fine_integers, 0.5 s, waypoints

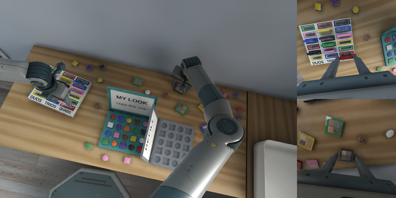R 743 -431 26, 12 -4 -99, 34 94 0, 70. L 535 120 93, 0 0 -100, -23 -97 0, 57. Camera 251 -254 978, 38 -2 -93, 14 -99 7
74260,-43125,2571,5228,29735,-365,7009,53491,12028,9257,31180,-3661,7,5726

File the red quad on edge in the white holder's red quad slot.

74379,-43093,1371,5148,29775,-332,7009,53434,12028,6299,31184,-3653,24,5141
